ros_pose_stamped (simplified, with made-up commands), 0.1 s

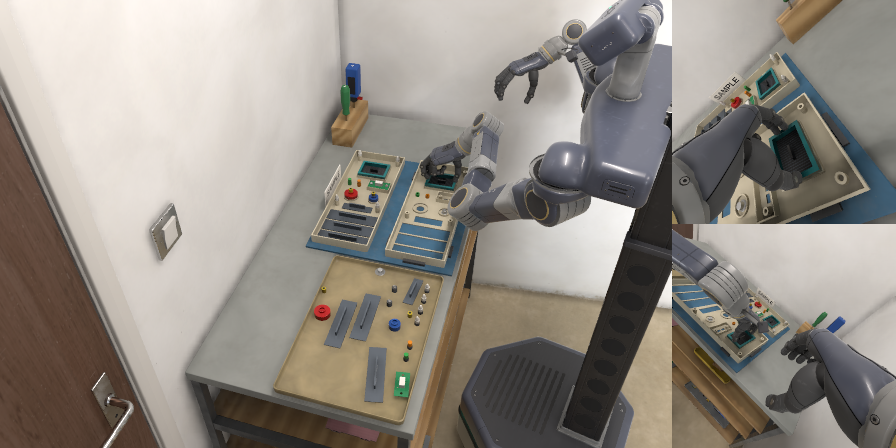R 352 -386 231, 11 22 -97, 84 50 21, 66, tips 14 6 125, 21 87 126, 4 87 125, -12 88 122, -28 89 109. L 478 -177 39, 2 0 -100, -98 -21 -2, 68, tips 14 -6 124, 23 -88 126, 6 -88 124, -10 -40 66, -22 -39 59. Base. Camera -84 1281 1228, 41 -63 -66, -86 -51 -5
right_pose: {position: {x: 0.3517, y: -0.3858, z: 0.2313}, orientation: {x: -0.483, y: -0.867, z: -0.125, w: 0.007}}
right_gripper: {position: 0.0658}
right_thumb: {thumb_x: 0.0144, thumb_y: 0.0064, thumb_z: 0.1247}
right_index: {index_x: 0.0210, index_y: 0.0873, index_z: 0.1256}
right_middle: {middle_x: 0.0040, middle_y: 0.0873, middle_z: 0.1251}
right_ring: {ring_x: -0.0124, ring_y: 0.0879, ring_z: 0.1217}
right_little: {little_x: -0.0279, little_y: 0.0894, little_z: 0.1092}
left_pose: {position: {x: 0.4777, y: -0.1768, z: 0.0390}, orientation: {x: -0.778, y: 0.629, z: -0.008, w: 0.007}}
left_gripper: {position: 0.0676}
left_thumb: {thumb_x: 0.0141, thumb_y: -0.0056, thumb_z: 0.1240}
left_index: {index_x: 0.0235, index_y: -0.0880, index_z: 0.1255}
left_middle: {middle_x: 0.0057, middle_y: -0.0884, middle_z: 0.1240}
left_ring: {ring_x: -0.0098, ring_y: -0.0399, ring_z: 0.0662}
left_little: {little_x: -0.0217, little_y: -0.0389, little_z: 0.0593}
base: {forward: 0.0000, left: 0.0000, turn_left: 0.000}

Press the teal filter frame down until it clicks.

right_pose: {position: {x: 0.3528, y: -0.3865, z: 0.2309}, orientation: {x: -0.483, y: -0.867, z: -0.125, w: 0.008}}
right_gripper: {position: 0.0662}
right_thumb: {thumb_x: 0.0145, thumb_y: 0.0061, thumb_z: 0.1247}
right_index: {index_x: 0.0210, index_y: 0.0872, index_z: 0.1257}
right_middle: {middle_x: 0.0041, middle_y: 0.0871, middle_z: 0.1253}
right_ring: {ring_x: -0.0125, ring_y: 0.0886, ring_z: 0.1217}
right_little: {little_x: -0.0272, little_y: 0.0903, little_z: 0.1087}
left_pose: {position: {x: 0.4741, y: -0.1764, z: 0.0244}, orientation: {x: -0.777, y: 0.630, z: 0.002, w: -0.001}}
left_gripper: {position: 0.0677}
left_thumb: {thumb_x: 0.0154, thumb_y: -0.0050, thumb_z: 0.1245}
left_index: {index_x: 0.0242, index_y: -0.0877, index_z: 0.1255}
left_middle: {middle_x: 0.0067, middle_y: -0.0874, middle_z: 0.1269}
left_ring: {ring_x: -0.0099, ring_y: -0.0401, ring_z: 0.0658}
left_little: {little_x: -0.0215, little_y: -0.0389, little_z: 0.0591}
base: {forward: 0.0000, left: -0.0001, turn_left: 0.000}
